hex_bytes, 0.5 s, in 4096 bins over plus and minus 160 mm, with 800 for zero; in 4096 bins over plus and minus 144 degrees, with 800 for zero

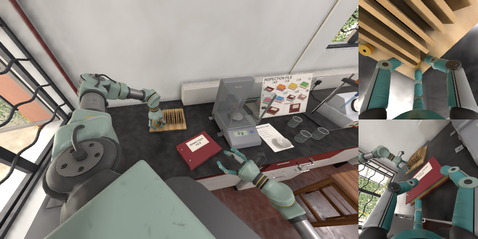R 237 549 299, -57 15 81, 24 97 -1, 69, tips 0 -8 147, 53 28 147, -51 30 147. L -153 630 564, 0 100 0, 96 0 -29, 33, tips 0 25 147, 22 -12 147, -21 -12 147. Base. Head 43 45. Camera 1528, 0 71 70, 100 0 0

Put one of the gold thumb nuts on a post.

80080080080080080083680080080080080080080080080079F81F80A7FF7FF7F9C258008008008008008008108047F4800800800800800
